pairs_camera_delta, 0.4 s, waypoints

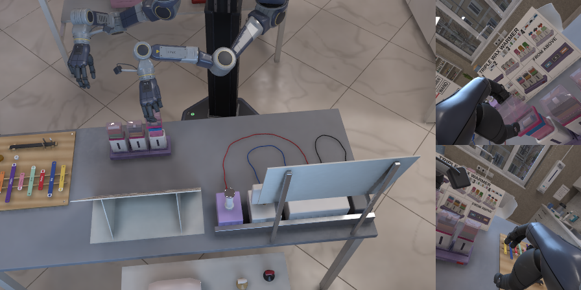R -494 -249 1673, 10 79 61, -16 61 -77, 57, tips 15 11 124, 24 83 126, 6 83 126, -10 41 66, -21 39 59. L -244 -110 1626, 19 72 66, -5 -67 74, 31, tips 14 -21 124, 23 -67 125, 6 -67 125, -10 -42 56, -22 -42 51. Base. Camera 1520, -1 -56 -83

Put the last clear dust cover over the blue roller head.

R: position x=+0 y=+0 z=+0 grip=+1 thumb thumb_x=+0 thumb_y=+0 thumb_z=+0 index index_x=+0 index_y=+1 index_z=+0 middle middle_x=+0 middle_y=+0 middle_z=+0 little little_x=+0 little_y=+0 little_z=+0 | L: position x=+1 y=+11 z=+16 grip=-15 thumb thumb_x=+1 thumb_y=-16 thumb_z=-3 index index_x=-1 index_y=+6 index_z=-2 middle middle_x=-1 middle_y=+8 middle_z=-3 ring ring_x=+0 ring_y=+0 ring_z=+0 little little_x=+1 little_y=+1 little_z=+0 | base forward=+0 left=+0 turn_left=+0.0
